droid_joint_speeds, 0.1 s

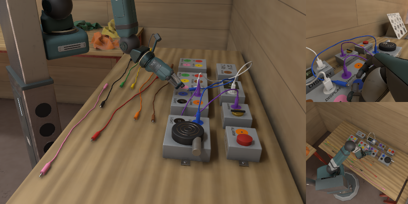R joints 66 40 131 -48 61, 309 -471 74, 69 -25 -68, -35 -94 0, 7, tips 17 31 106, 18 63 108, 7 43 74. Torso joints 681. Base. Camera -319 -1152 481, 53 71 -46, 81 -59 0

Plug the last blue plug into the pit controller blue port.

[-0.08, 0.22, -0.26, 0.05, 0.00, 0.93, 0.000, 0.000, 0.000, 0.000, 0.000, 0.000, 0.000, 0.000, 0.000, 0.000, 0.000, 0.000, 0.00]
